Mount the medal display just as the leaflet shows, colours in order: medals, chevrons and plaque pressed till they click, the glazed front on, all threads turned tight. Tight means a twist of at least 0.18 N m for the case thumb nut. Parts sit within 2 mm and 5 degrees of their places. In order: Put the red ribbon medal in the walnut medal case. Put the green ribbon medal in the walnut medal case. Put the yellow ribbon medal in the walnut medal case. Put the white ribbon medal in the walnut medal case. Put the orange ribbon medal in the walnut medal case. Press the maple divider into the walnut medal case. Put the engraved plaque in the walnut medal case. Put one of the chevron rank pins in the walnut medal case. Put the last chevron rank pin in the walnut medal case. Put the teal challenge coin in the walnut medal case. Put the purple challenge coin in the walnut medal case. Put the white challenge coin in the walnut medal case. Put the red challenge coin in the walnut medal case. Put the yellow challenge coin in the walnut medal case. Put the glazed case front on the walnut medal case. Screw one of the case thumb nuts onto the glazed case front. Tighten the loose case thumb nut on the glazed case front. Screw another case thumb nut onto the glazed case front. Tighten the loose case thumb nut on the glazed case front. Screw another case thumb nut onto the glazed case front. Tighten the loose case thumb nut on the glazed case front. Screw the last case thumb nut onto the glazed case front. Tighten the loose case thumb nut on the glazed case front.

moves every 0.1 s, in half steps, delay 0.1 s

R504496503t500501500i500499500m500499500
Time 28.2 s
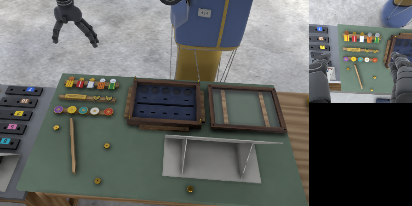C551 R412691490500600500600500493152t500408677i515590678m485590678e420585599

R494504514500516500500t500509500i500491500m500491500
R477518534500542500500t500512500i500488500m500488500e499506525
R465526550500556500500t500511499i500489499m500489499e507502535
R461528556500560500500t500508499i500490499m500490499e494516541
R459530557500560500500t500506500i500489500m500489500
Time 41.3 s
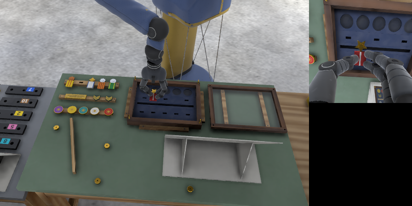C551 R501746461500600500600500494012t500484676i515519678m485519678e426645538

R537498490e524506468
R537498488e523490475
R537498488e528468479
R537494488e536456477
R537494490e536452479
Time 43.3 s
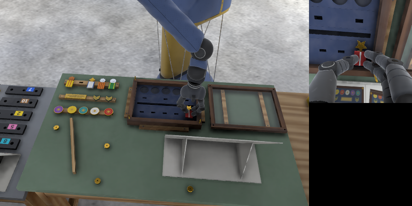C551 R544759445500600500600500494012t500484676i515519678m485519678e473618509

R501496502
hold
hold
R498494505
hold
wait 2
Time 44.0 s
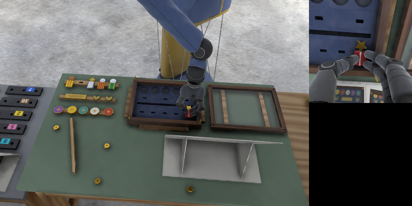C551 R544758445500600499600500494012t500484676i515519678m485519678e472618509

R500504496
R497508490
R496508493
R497506499
R499508503
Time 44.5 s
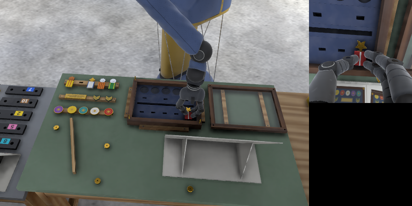C551 R544760443500600500600500494012t500484676i515519678m485519678e473619508

R502510504
hold
hold
hold
R499508503
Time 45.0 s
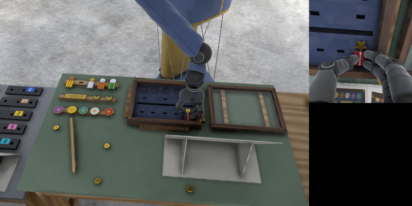C551 R543762443500600500600500494012t500484676i515519678m485518678e473620508

R499514503
R499518503
R499520503
R499522503
hold
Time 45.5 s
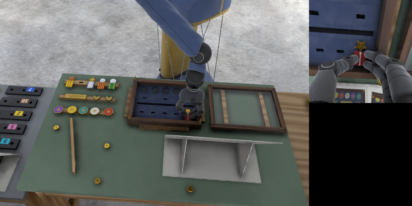C551 R544763443500600499600500494012t500484676i515519678m485518678e474620507

R499520503
hold
R499518503
R499508503
R499496503
R499494503
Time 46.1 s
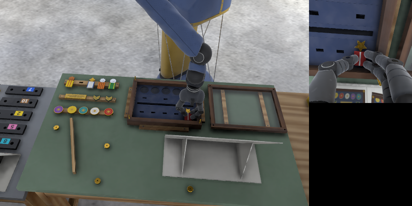C551 R544763443500600499600500494012t500483676i515518678m485518678e474620507

hold
hold
R501498502t500520490i500484493m500483493
R501502502t500509495i500492497m500491497
Rt500497499i500501499m500501499
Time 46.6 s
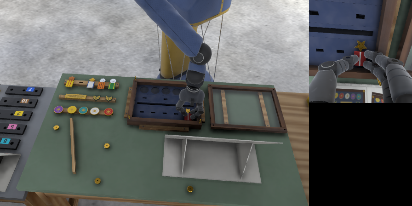C551 R544763443500600499600500494012t500483676i515518678m485518678e473620508

R499498503t500492500i500505500m500505500
R499492503t500492501i500506501m500506501
R500486504t500493501i500504501m500505501
R500476504t500498500m500502500
R497466504
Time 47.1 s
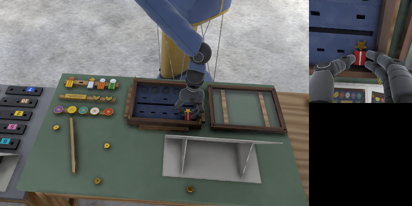C551 R543762444500600499600500494026t500475677i515523678m485523678e473620508

R488452508t500501500
R477440516
R457444526
R441454535e434514538
R431470537e427528537
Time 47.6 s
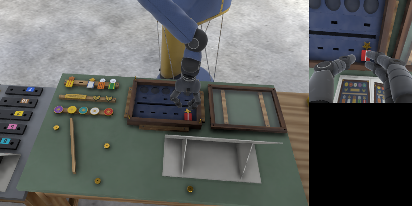C551 R536749447500600499600500494025t500476676i515523678m485523678e465616516

R431486540
R434494538
R436498537e462498540
R436498537e483460545
R433496541e496438549
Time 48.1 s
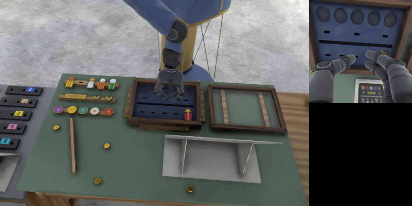C551 R518746457501600499600499494025t500476676i515523678m485523678e446621528

R424494545501500502500e501426555
R413496549e487444563
R407496550e468472566
R405498551e464484566
R407496550e470480565
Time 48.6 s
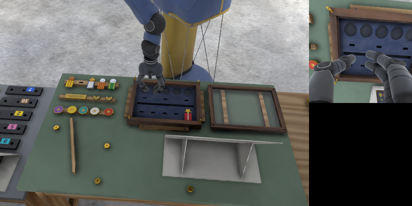C551 R494746469500600499600500494025t500476676i515523678m485523678e441605547

R409496551
R409494551
R408496554
R406496553
R407498552
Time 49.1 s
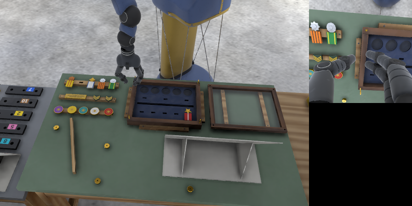C551 R468746483501600500600499494025t500476676i515523678m485523678e434598567

R409508551
R414520546e491496531
R435536536
R461546525
R482542514
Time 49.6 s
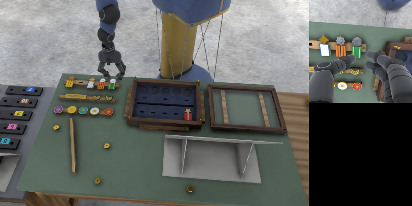C551 R446753495501600500600499494025t500476676i515523678m485523678e430595579

R494530505
R501514502
hold
hold
R500508500
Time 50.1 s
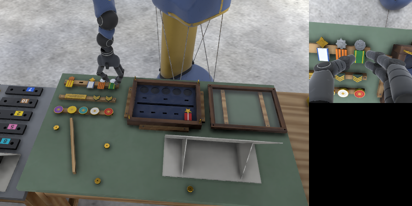C551 R445759496500600500600500494025t500476676i515523678m485523678e428599577

R498518496500502500500
R498520496
R499516498
hold
hold
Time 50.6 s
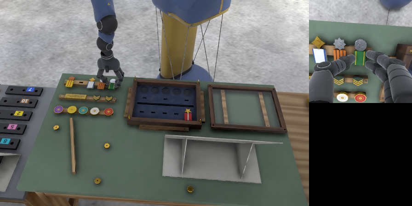C551 R444764495500600500600500493025t500476676i515523678m485523678e427602575

R502496504
hold
hold
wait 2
R500498500
hold
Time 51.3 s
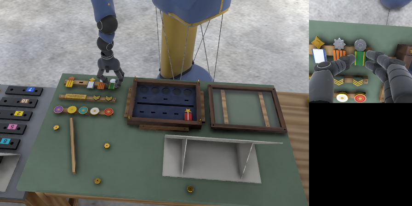C551 R444764495500600500600500493025t500476676i515523678m485523678e427602575

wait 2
R502498504t500505500i500495500m500495500
hold
R501498502t500505500i500495500m500495500
R501498502t500505500i500495500m500495500
Rt500505500i500495500m500495500
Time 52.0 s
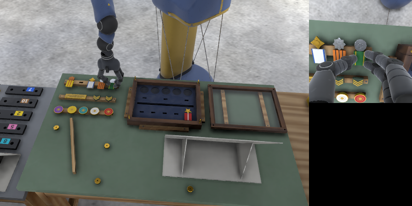C551 R444764495500600500600500493016t500480676i515519678m485519678e427602574

Rt500505500i500494500m500499500
Rt500504498i500496498m500496498
Rt500513494i500489495m500490496
R501498502t500522489i500483492m500483493
R501490502t500524488i500481491m500481492
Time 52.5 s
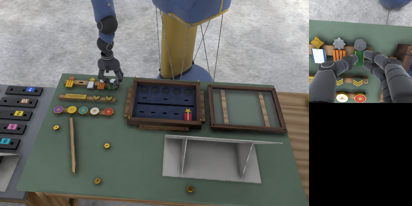C551 R444764495500600500600500493012t500482677i515517679m485517678e427602574

R501478502
R504456500
R513440495
R536432482
R560434467
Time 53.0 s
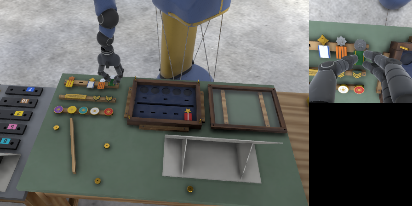C551 R446754493500600500600500493012t500482677i515517679m485517678e429598578

R578454455
R590478447
R595494445e514526423
R594500447e518528421
R596498446
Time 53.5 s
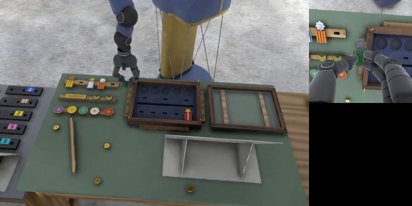C551 R469746480500600500600500493012t500482677i515517679m485517678e434598567

R595496449
R595496449
R593498448
R587500451
R582498454e525542431
